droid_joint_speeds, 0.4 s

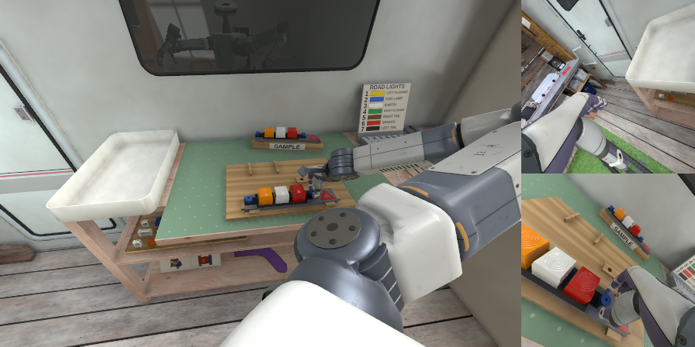R joints 59 135 -98 127 41 -33 80, 203 -613 56, 1 -1 -100, 63 -78 1, 13, tips 16 28 124, 15 66 125, 7 45 70, -10 41 62, -21 41 56. L joints 89 14 -68 86 53 -97 62, 625 2 258, 0 0 -100, -100 0 0, 96, tips 15 12 123, 21 -106 124, 4 -106 125, -13 -107 122, -28 -104 102. Torso joints 649. Base. Head -59 39. Camera 94 -73 552, 40 -67 -63, -86 -52 0

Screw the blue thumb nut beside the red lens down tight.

[0.00, 0.00, 0.00, 0.00, 0.00, 0.00, 0.00, 0.91, -0.044, 0.014, 0.000, 0.037, -0.013, 0.000, 0.000, 0.000, 0.000, 0.000, 0.000, 0.000, 0.000, 0.000, 0.000, 0.00, 0.00, 0.00, 0.00, 0.00, 0.00, 0.00, 0.00, 0.000, 0.000, 0.000, 0.000, 0.000, 0.000, 0.000, 0.000, 0.000, 0.000, 0.000, 0.000, 0.000, 0.000, 0.000, 0.000, 0.000, 0.000, 0.000, 0.00, 0.00]
